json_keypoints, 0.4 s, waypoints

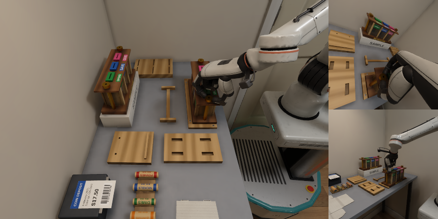R 503 135 131, 3 -2 -100, 82 -58 4, 12, tips 21 42 154, 25 86 157, 9 64 89, -14 61 79, -31 59 72. Base. Camera 610 644 620, 9 -67 -73, -100 -10 -3
{"arm": {"points": [499.3, 136.6, 251.2, 490.2, 143.8, 130.7, 516.1, 125.4, 131.8], "thumb": [20.5, 42.0, 153.7], "index": [25.0, 86.2, 156.6], "middle": [9.0, 64.0, 88.5], "ring": [-14.3, 60.7, 79.5], "little": [-31.1, 59.4, 72.2]}, "base": [0.0, 0.0, 0.000]}

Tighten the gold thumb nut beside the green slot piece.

{"arm": {"points": [499.8, 137.7, 255.4, 484.6, 147.1, 134.7, 522.8, 124.6, 136.3], "thumb": [21.3, 32.5, 154.2], "index": [23.4, 98.4, 155.9], "middle": [8.9, 63.0, 94.5], "ring": [-14.3, 58.2, 83.0], "little": [-30.6, 56.9, 75.2]}, "base": [0.1, -0.1, 0.000]}
